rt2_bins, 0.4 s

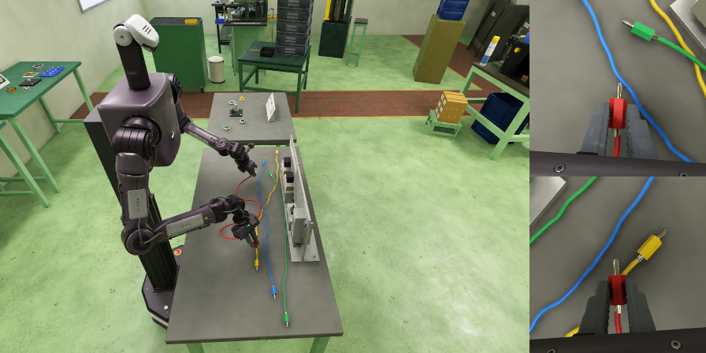R 436 -237 62, 35 -24 -90, -70 -71 -8, 15. L 437 224 62, 36 24 -90, 70 -71 9, 15. Base. Camera 428 -965 1060, 5 76 -65, 100 -5 2

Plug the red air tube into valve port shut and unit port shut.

0 153 179 131 133 123 187 255 153 74 131 124 122 69 255 128 128 128
